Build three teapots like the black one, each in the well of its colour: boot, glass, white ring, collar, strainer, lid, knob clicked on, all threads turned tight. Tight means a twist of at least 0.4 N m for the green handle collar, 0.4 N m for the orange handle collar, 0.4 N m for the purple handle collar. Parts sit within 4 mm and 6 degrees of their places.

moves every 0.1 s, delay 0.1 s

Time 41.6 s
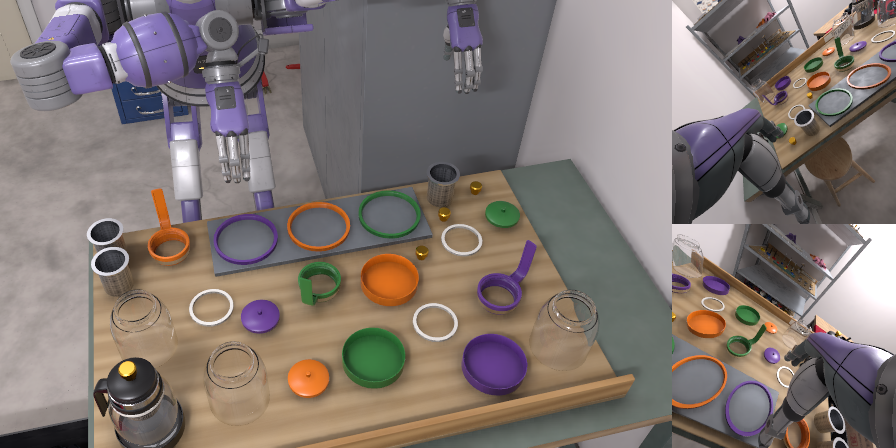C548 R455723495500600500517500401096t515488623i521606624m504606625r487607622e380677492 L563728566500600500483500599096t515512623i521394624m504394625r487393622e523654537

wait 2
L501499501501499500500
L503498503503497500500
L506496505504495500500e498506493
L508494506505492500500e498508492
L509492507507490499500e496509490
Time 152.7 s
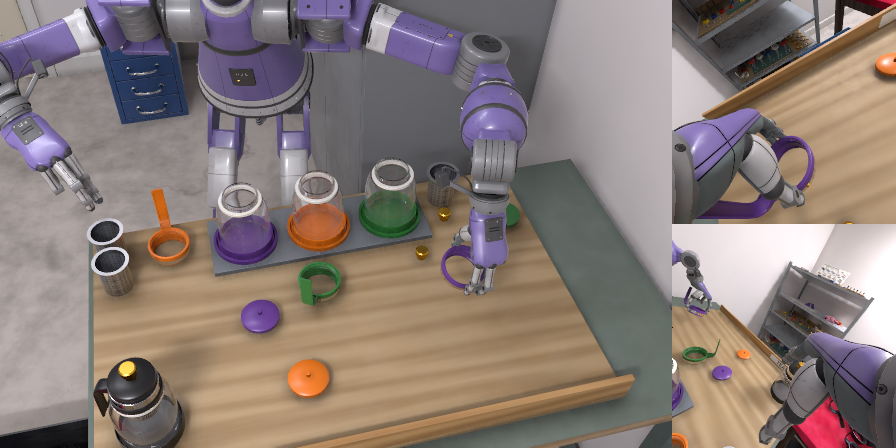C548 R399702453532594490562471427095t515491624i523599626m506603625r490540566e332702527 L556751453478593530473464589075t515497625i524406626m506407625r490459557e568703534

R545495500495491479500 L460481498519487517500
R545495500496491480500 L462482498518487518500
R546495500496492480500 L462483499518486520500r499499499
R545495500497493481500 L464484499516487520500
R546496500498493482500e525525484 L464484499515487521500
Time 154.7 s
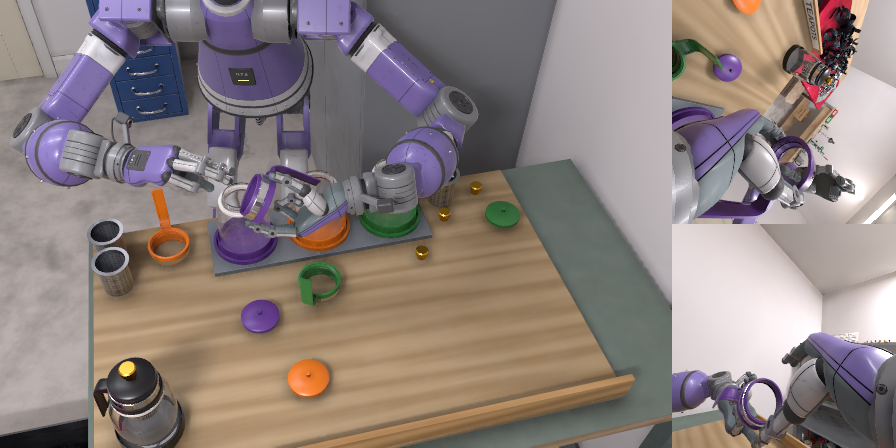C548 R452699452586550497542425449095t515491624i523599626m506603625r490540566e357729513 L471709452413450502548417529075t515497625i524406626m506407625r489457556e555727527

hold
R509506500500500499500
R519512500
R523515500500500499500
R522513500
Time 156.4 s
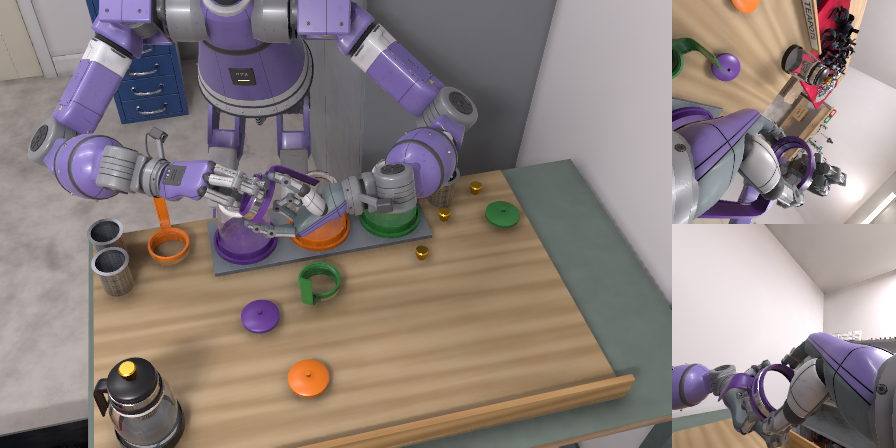C548 R464706452587549497541425449083t515499625i523596627m506597625r490540566e364734511 L470709452413450502548418530075t515497625i524406626m506407625r489457556e554728527

Rt500504500i501504498m500495500
Rt500505500i501509498m500495500
Rt500501500m500495500
Rm500495500
Rt500522500i499493502m500491500r500500498
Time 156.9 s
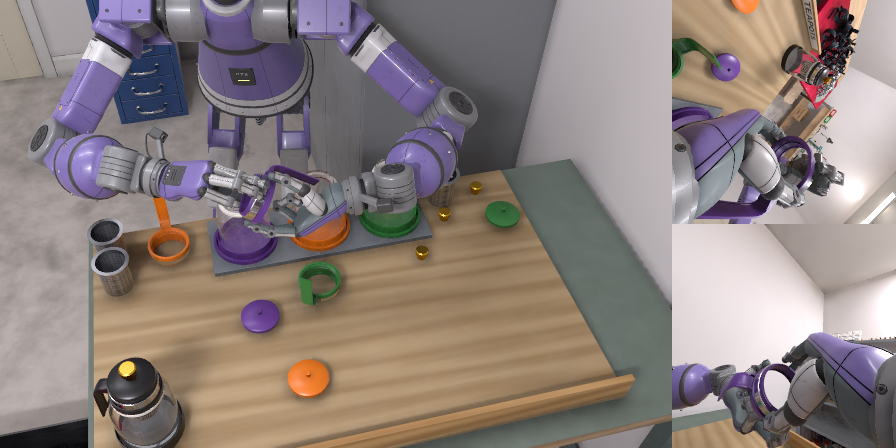C548 R464706452587549497541425449079t516502624i524601626m506591625r490540566e364734511 L470709452413450502548418530075t515497625i524406626m506407625r489457556e554728527

Rt502544493i499481503m500481497r500500497
Rt504559483i498472502m500472493r500500497
Rm500469493r500500497
Rt505556482i498478500m500468492r500500497
Rm500469492r500500497
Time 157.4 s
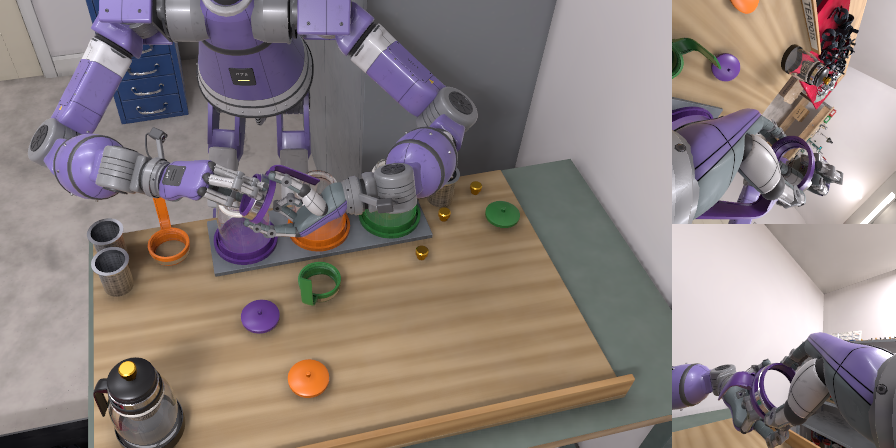C548 R464706452587549497541425449070t515506625i523591628m506590625r490540562e364734511 L471709452413450502548418530075t516497625i524406626m506408625r489457556e555728527

Rt505557481i498480500r500500497
hold
Rr500501497 Lt500478499i499511501m500511500
Lt500493500i500504500m500504500
Lt500501500i500499500m500499500
Ri498480500r500501499 Lt500501500i500498500
Lt500501501i500498501m500498500
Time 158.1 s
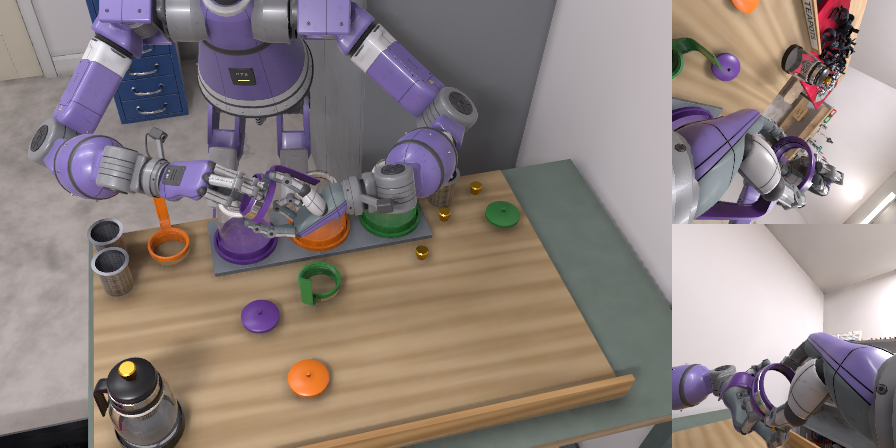C548 R464706452587549497541424449070t515506625i523591628m506589625r490541557e364734511 L471709452413450502548418530078t516499625i524406626m506407625r489457556e554728527

Lt500501500i500498500m500497500
Lt500505500i500495500m500493500r500501502
Lt499508499i500493499m500491500r500501505
Lt499507499r501503506
Lr501502506
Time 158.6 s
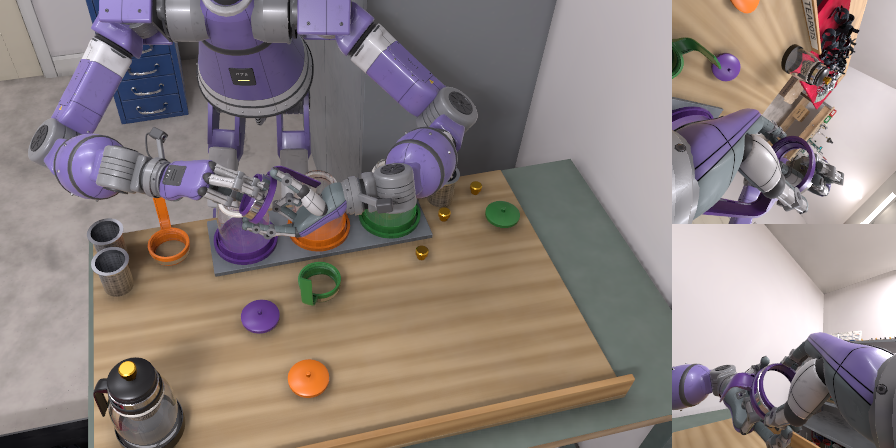C548 R464706452587549497541425449069t515506625i523591628m506590625r490542556e364734511 L470709452413450502548418530092t516506625i524398626m506399626r489458558e554728527

R498499500 L502501500t500502500r500501505
R490495500 L511506500
R481488501 L521512500r500500502
R474478503500497503500 L533519500
R472471507499493508500e482473494 L540523499500501498500
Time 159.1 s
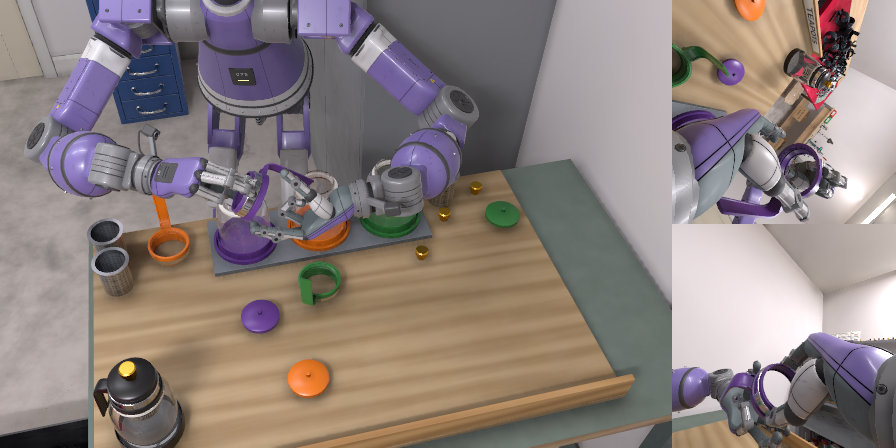C548 R461705452587549497541425449069t515506625i523591628m506590625r490542556e362733512 L474711452413450502548417530096t515510624i524398626m506396625r490460565e556728529

R480480517499487514500e486469490 L541518498499504489500
R491495526498482519500 L537510497498507479500
R499507528497481521500t506557481i498480500r500501500 L534503496498508474500
R503513526495481521500 L530499496497508472500
R505517524494481520500 L527497497496509472500
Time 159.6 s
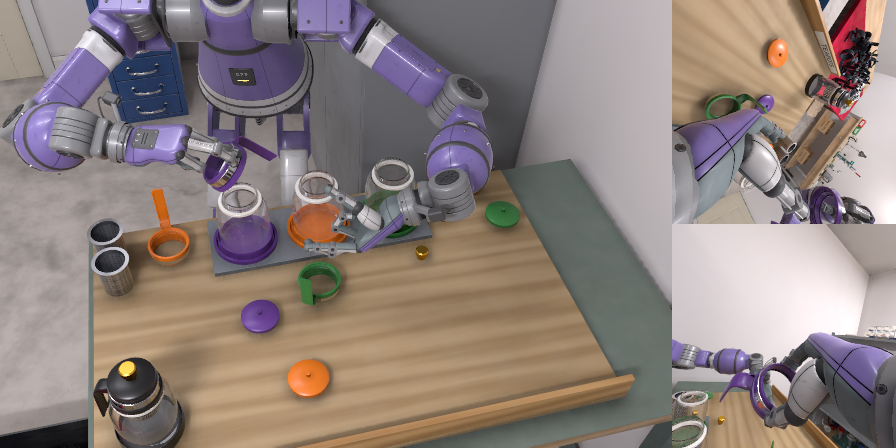C548 R451698463569571515571439465069t515506625i523591628m506590625r490543556e357719507 L496720451404475510527408528096t515510624i524398626m506396625r490460566e559720528

R505518523493481520500 L525495497495509472500
R505519523491481520500 L524495497494509472500
R505521523489480519500 L523494497493509472500
R506524524487480517500 L521495497492509473500
R506528524487481516500e511491492 L520495497491509473500
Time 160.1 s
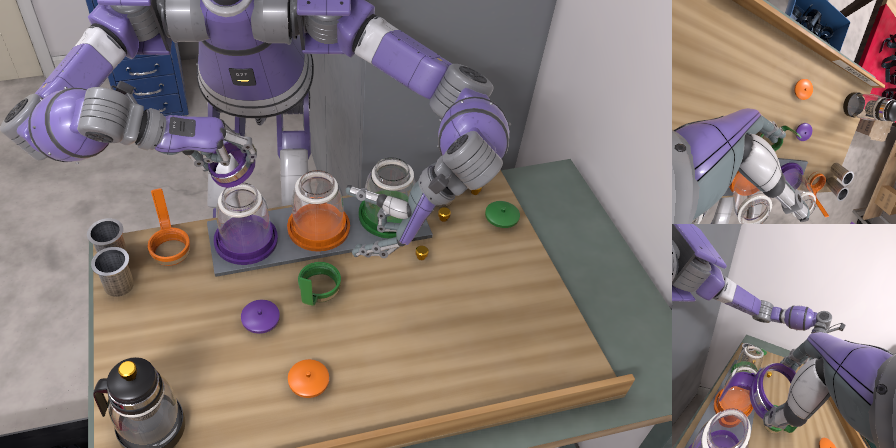C548 R452710477530593520595469504069t516506625i523591628m506589625r490543556e364710499 L510720450408528526482409537096t515510624i524398626m506396625r490460566e558707519

R505535522487483515500 L520495498490509473500
R504539519487485513500 L520496498489509473500
R503535513491489508500 L520497498489509474500
R501527506495493504500 L520496499488509475500e506488506
R500515502497496502500 L521497499487509475500
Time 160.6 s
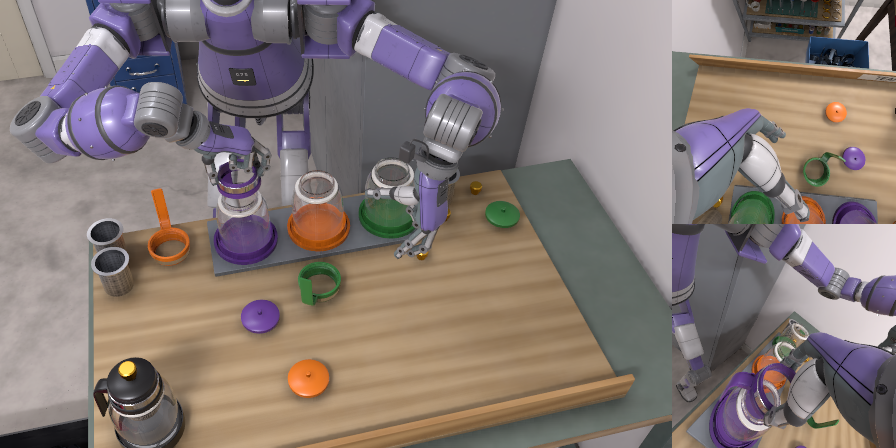C548 R454728487502600502593498537069t516506625i523591628m506589625r490543556e369711497 L523720449439574529450436558096t515510624i524398626m506396625r490460566e558699516

L522497499486509475500
L524498500485509476500
R500500500 L525498500484509477500
L525499500486508480500
L523499500488507483500
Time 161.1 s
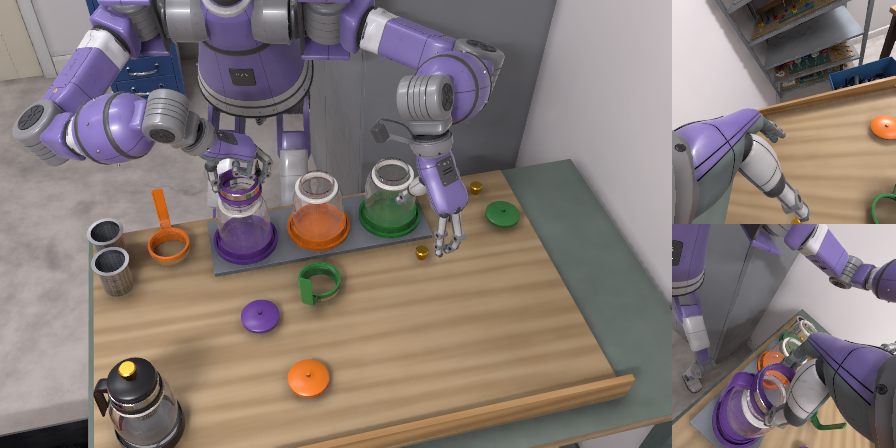C548 R454732487500600499592500540069t516506625i523591628m506589625r490543556e369712497 L537719448484598511441481579096t515510624i524398626m506396625r490460566e563696524

L514500500492504490500
hold
hold
hold
R499504500503500501500
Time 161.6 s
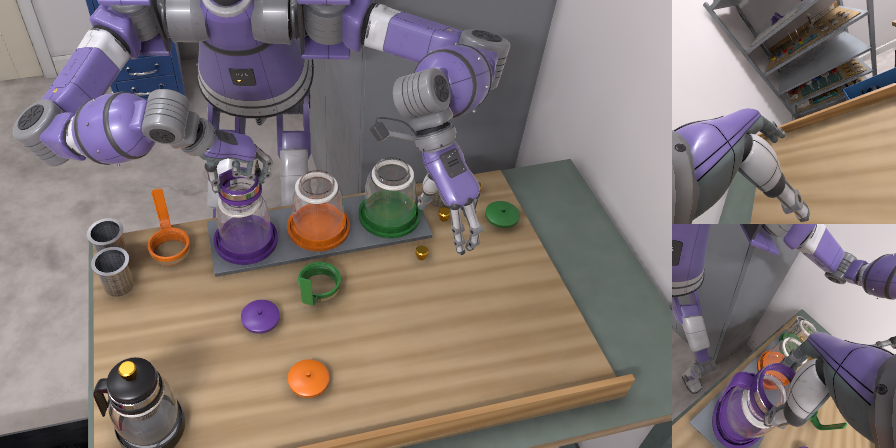C548 R454732487500600499592500540069t516506625i523591628m506589625r490543556e369712497 L544719448501600500445501584096t515510624i524398626m506396625r490460566e567696530

R499508499504500502500
R499509499503501501500
R500508500
R500508500500500500500
R500508500
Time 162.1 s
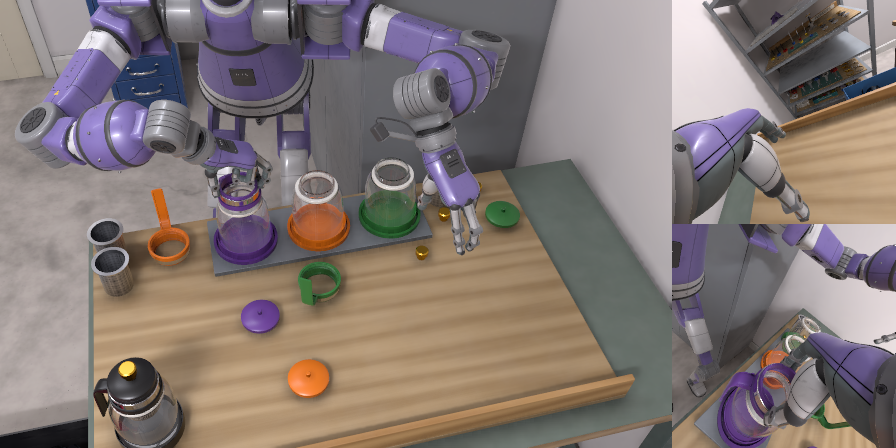C548 R453736487499600504592500539069t516506625i523591628m506589625r490543556e369714498 L544719448501600500445500584096t515510624i524398626m506396625r490460566e567696530

hold
Rt504557482m500470493
hold
hold
R499504500500519501500
R499505500500539501500
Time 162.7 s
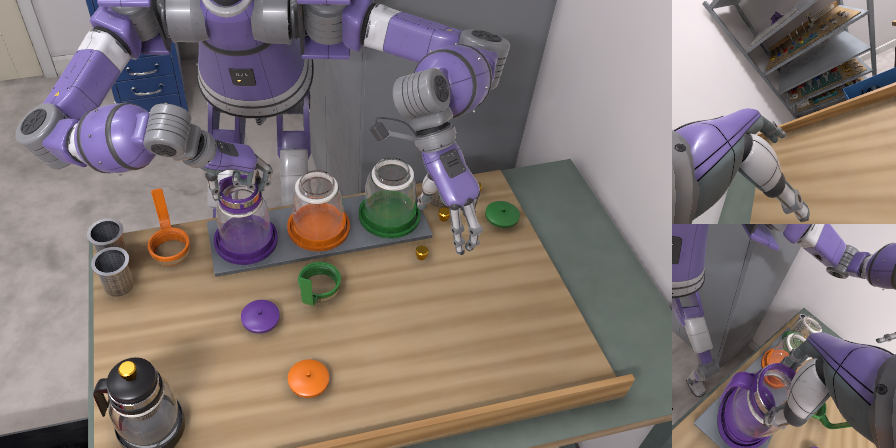C548 R453738487499600504593500537070t516506625i523591628m506589625r490543556e369715498 L544719448500600500445500584096t515510624i524398626m506396625r490460566e567696530

R499507501500547500500
R499509501500546500500
R499509501501547501500
R499509501501547501500i498478500m500471493
R500509501501547501500
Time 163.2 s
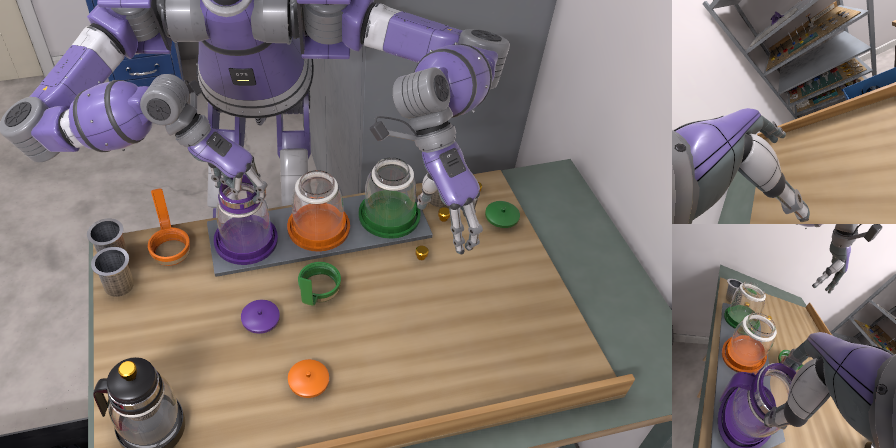C548 R453738487502600503592499462069t515506625i523591628m506589625r490543556e360715503 L544719448500600500445500584096t515510624i524398626m506396625r490460566e567696530

R500509501501547501500
R500509501501547501500
R501509502501547501500e538491481
R501509502501547501500e539474478
R501509502502546501500e539454478
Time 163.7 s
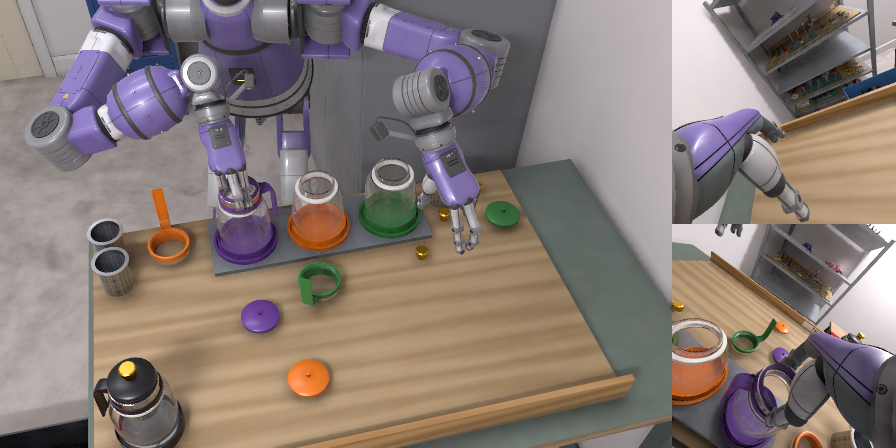C548 R454738488505600500521499402069t514506624i524591628m506589625r490543556e374715496 L544719448501600500445501584096t515510624i524398626m506396625r490460566e567696530

R501509501502546501500e541436482
R501509501501547502500e543435488
R501508501502547501500e542450496
R501508501502544501500e535466500
R500508501501527501500e524482502
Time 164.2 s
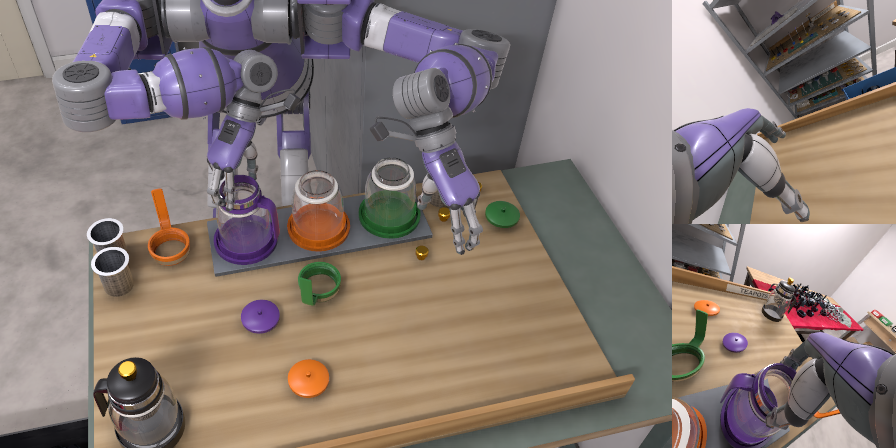C548 R454738488503600497439499421069t513506624i524591628m506590625r490543556e395685488 L544719448501600500445500584096t515510624i524398626m506396625r490460566e567696530

R500508501501510500500
hold
R500508501502500500500
hold
hold
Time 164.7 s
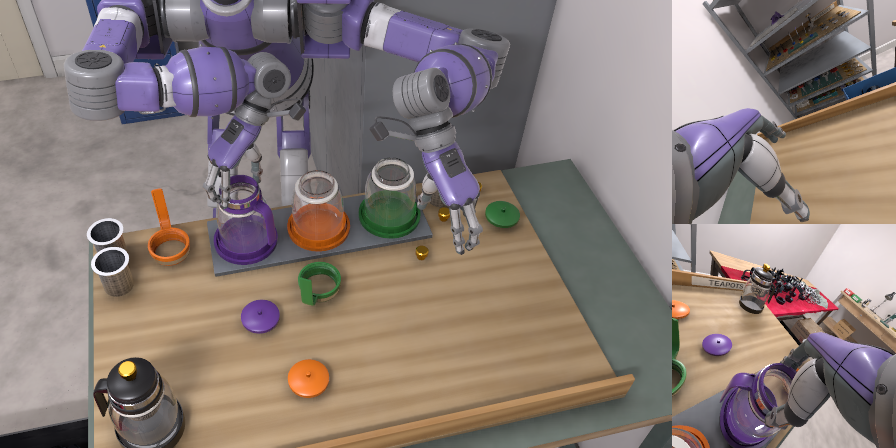C548 R454738488502600496427499432069t514506625i524591628m506590625r490543556e401679489 L544719448501600500445500584096t515510624i524398626m506396625r490460566e567695531

R500504501501499500500t504545490i499485501m500478496e499498500
R500501501501497500500t501516500i499495501m500492500e499493501
R501500501t499500500i500501500m500501500e500493501
Rt499499500i500502500m500501500
R500497500502500501500t499499500m500502500
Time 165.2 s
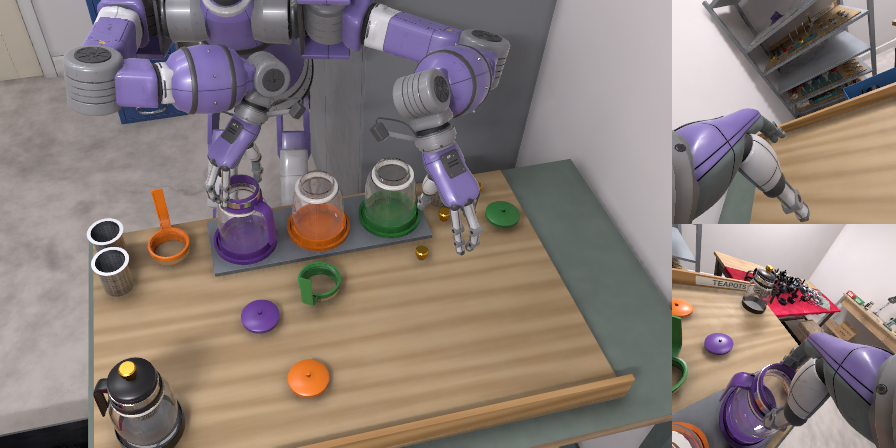C548 R454738488502600497429499430073t515503625i524592628m506591625r490543556e401677489 L544719448500600500445500584096t515510624i524398626m506396625r490460566e567696530

R499494500503496502500t500499500m500502500e499486503
R499495499502478502500t500497499i500503499m500505500r500499501e488477505
R499498500501458501500t500491499i500508498m500510500r500498505e472483505
R498500501500449500500t500490499i500511497m500507500r500497506
R498500500500448499500t500494500i500511497m500502500r500498506e451498508
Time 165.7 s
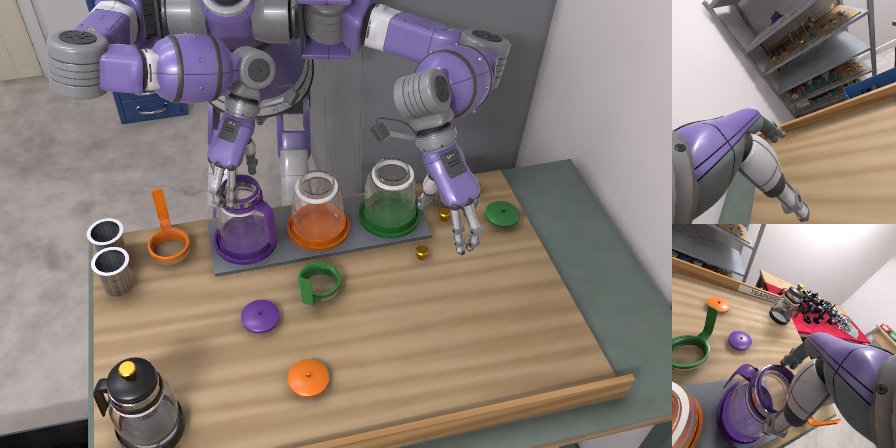C548 R454736488500600500464500407086t514497624i524596627m506600625r490541559e395670491 L544719448500600500445500584096t515510624i524398626m506396625r490460566e567696530

R499500500500447499500t500499501m500498500r500499505
R500500500500448500500t501502501i500505499e444507514
R500500500500448500500
R499500499501448499500i500502499e455508520
R499501499501451499500
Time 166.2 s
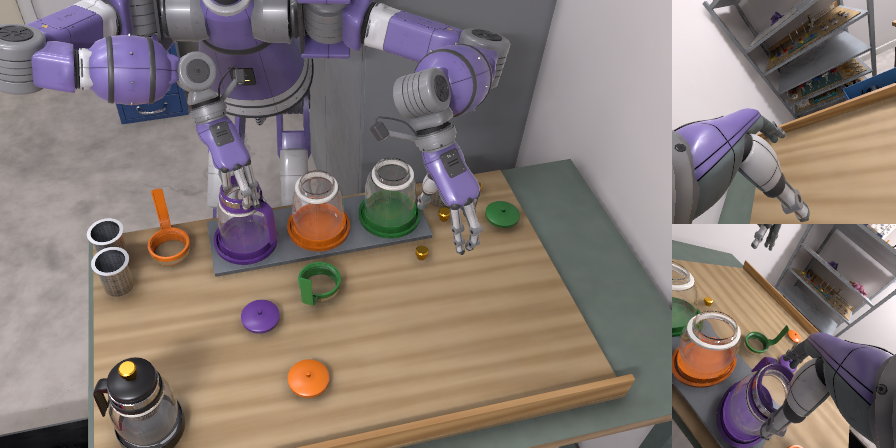C548 R453736488499600500550500413092t515495625i524604625m506599625r490540565e368672497 L544719448500600500445500584096t515510624i524398626m506396625r490460566e567695531

R499500498500458499500i500501500
R500500498500460500500r500500501
R501499498500462499500i500498501
R501500498500462499500i500496501e499526495
R500500498500458500500i500496501e505548489
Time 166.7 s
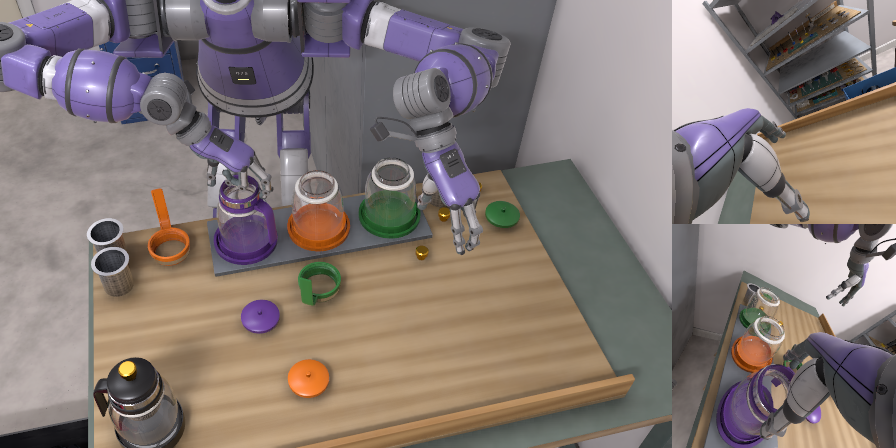C548 R453736488500600500599500485092t515495625i524605625m506599625r490540566e357675502 L544719448500600500445500584096t515510624i524398626m506396625r490460566e567695531

R499501499500453500500i500496501
R500503500500462499500i500496500
R501506501500482500500
R500506500
R500503500500500500500
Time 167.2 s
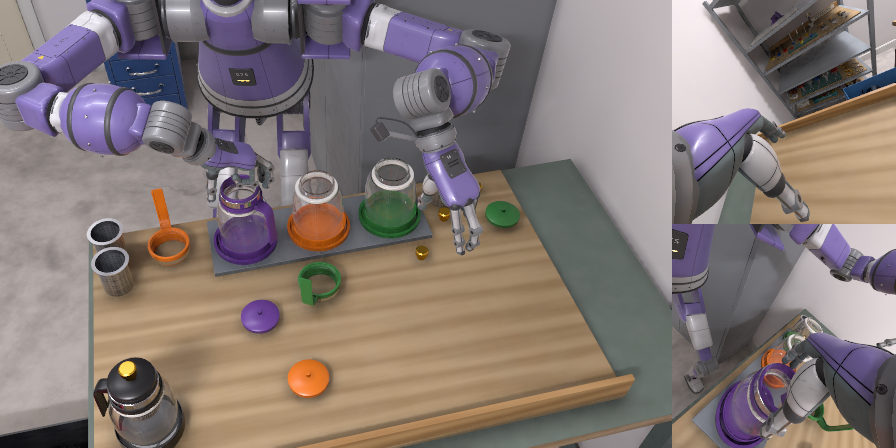C548 R453738487500600500591500542089t515495625i524598625m506599625r490540566e363691497 L544719448500600500445500584096t515510624i524398626m506396625r490460566e567695530

hold
hold
Rt500503500i500496500m500497500
Rt500504500i500494500m500495500
Rt500504500i500495500m500495500
Rt500504500i500495500m500495500
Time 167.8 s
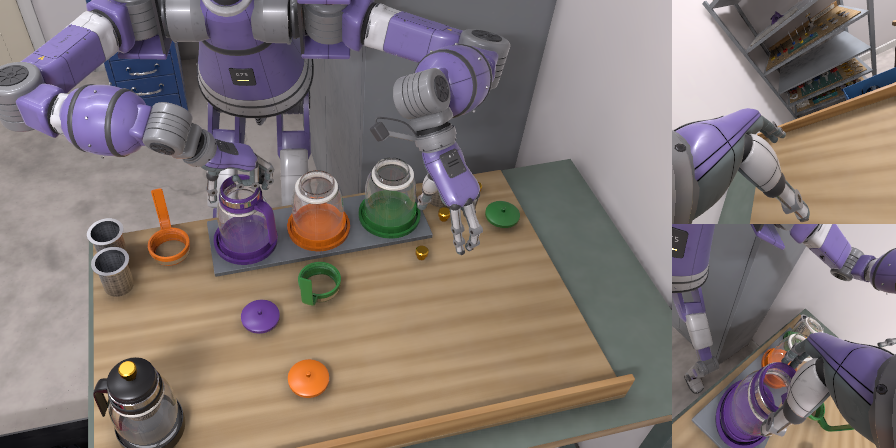C548 R453738487500600500591500542083t515498625i523594625m506596625r490540566e363692497 L544719448500600500445500584096t515510624i524398626m506396625r490460566e567695530

Rt500504500i500499500m500495500
Rt500504500m500495500
Rt499504500m501500500
Rt500499500i500499500
Rt501522499i499487500m500488498r500501498
Rt503543493i499477499m499477496r500500497
R500501500500504500500t504557484i498470497m499471494r500500497
